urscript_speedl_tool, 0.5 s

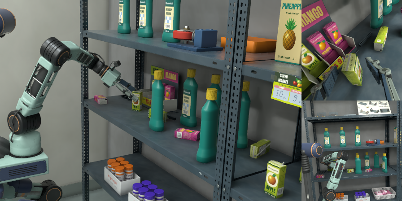R -57 456 1822, 81 58 -9, -13 4 -99, 76. Base. Camera 532, 1 25 97, 100 -3 0

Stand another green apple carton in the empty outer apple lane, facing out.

speedl(in_tool([0.009, 0.010, -0.005, 0.61, 0.06, -0.36]), a=5)
rq_move(114)
set_base([0.000, 0.000, 0.000])
